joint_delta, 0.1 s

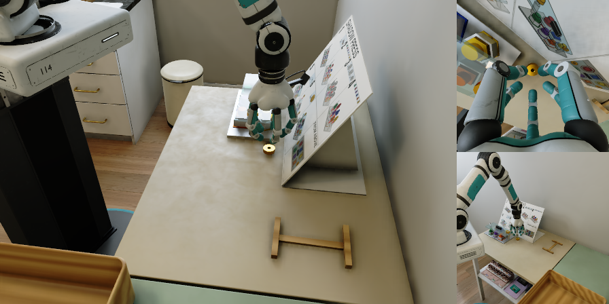R joints -28 46 103 0 29 112, 528 254 847, 2 2 -100, 10 -100 -1, 40, tips 0 -28 147, 26 -9 146, 16 22 147, -17 23 147, -27 -9 146. Torso joints 745. Base. Camera 834 -488 1418, -39 68 -62, 87 49 -1

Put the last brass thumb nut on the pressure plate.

R501508499506489484499t500500500i500500500m501500500r500500500l500500500 B500500500
